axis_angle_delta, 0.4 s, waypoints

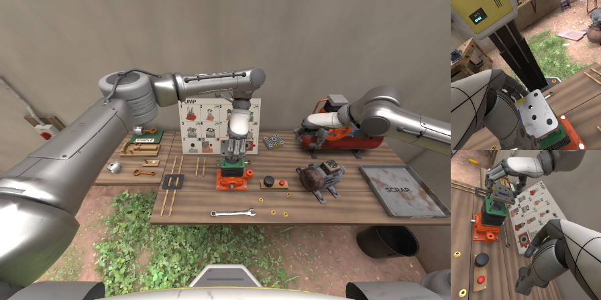R 549 -297 276, 0 0 -100, 61 79 0, 9, tips 17 32 122, 18 69 124, 7 47 80, -11 43 71. L 560 -25 248, 0 10 -99, 100 0 0, 78, tips 11 -4 134, 25 -98 135, 7 -99 135, -11 -99 131. Base. Head 0 49. Camera 135 -3 717, 66 0 -75, 0 -100 0

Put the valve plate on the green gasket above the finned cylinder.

right position: 0.0 0.0 0.0; gripper: 1.0; thumb: 0.0 0.0 0.0; index: 0.0 0.0 0.0; middle: 0.0 0.0 0.0; ring: 0.0 0.0 0.0
left position: -0.1 0.0 -0.9; rotation: -0.69 -0.28 0.66 0.1; gripper: 6.3; thumb: -0.1 -3.0 -0.2; index: -0.1 1.8 0.0; middle: 0.0 0.8 -0.1; ring: 0.0 0.5 0.0
base: 0.0 0.0 0.0
